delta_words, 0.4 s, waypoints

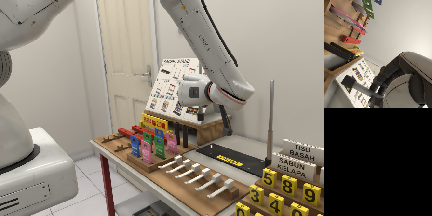R 132 167 865, 33 18 93, -94 -1 34, 9, tips 22 50 176, 34 81 177, 8 81 177, -14 61 80, -31 59 72. Base. Camera 376, -1 22 97, 100 7 0

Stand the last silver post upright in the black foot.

R right 35 down 62 near 3 tipright 1 close 9t503530488i498487495m499486493r500500500l501500501 B500500500
